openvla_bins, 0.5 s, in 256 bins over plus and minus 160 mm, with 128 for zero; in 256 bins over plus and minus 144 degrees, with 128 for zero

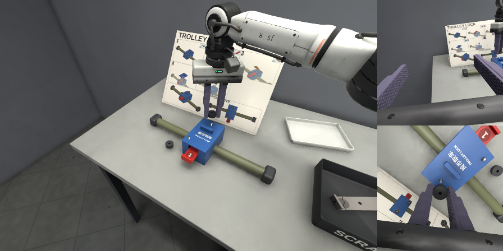R 75 -40 547, 0 73 68, -100 3 -3, 27. L -430 -29 318, 54 -52 66, 84 35 -42, 128. Base. Camera 1252, 0 -73 -68

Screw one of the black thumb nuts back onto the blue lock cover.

128 133 126 128 128 128 42 128 128 128 128 128 128 255 128 128 128
